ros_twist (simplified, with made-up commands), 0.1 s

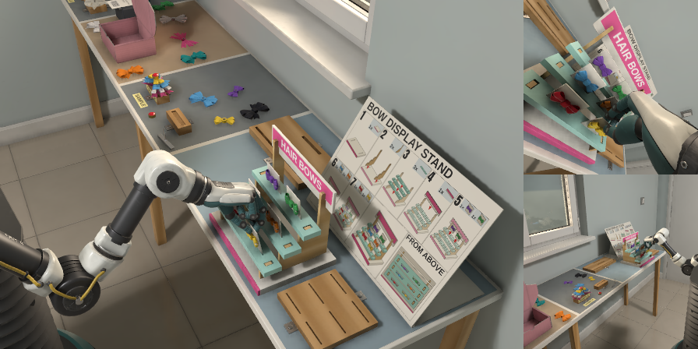R 585 -361 876, 20 -40 -89, 95 -16 28, 0, tips 15 41 124, 24 53 125, 6 54 125, -10 42 56, -22 42 51. Base. Camera 111 -1070 1735, 44 62 -64, 82 -58 0

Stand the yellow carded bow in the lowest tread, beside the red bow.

twist: {linear: {x: 0.011, y: -0.003, z: -0.007}, angular: {x: 0.00, y: 0.00, z: 0.00}}
gripper: {position: 0.000}
thumb: {thumb_x: 0.000, thumb_y: 0.000, thumb_z: 0.000}
index: {index_x: 0.000, index_y: 0.000, index_z: 0.000}
middle: {middle_x: 0.000, middle_y: 0.000, middle_z: 0.000}
ring: {ring_x: 0.000, ring_y: 0.000, ring_z: 0.000}
little: {little_x: 0.000, little_y: 0.000, little_z: 0.000}
cmd_vel: {linear: {x: 0.000, y: 0.000}, angular: {z: 0.00}}
